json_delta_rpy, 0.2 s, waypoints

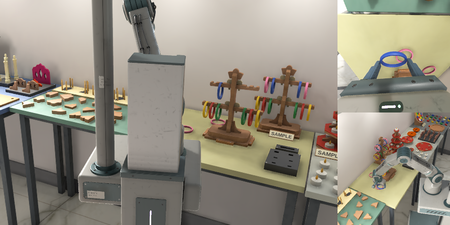R 530 -10 87, -4 -32 -95, 97 -24 4, 75. Base. Camera -1018 -86 692, 93 6 -36, 8 -100 4

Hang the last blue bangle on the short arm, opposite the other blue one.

{"arm": {"position": {"x": -60.8, "y": -71.4, "z": 34.2}, "rotation": {"roll": 10.7, "pitch": -4.2, "yaw": 0.2}, "grip": 0.65}}
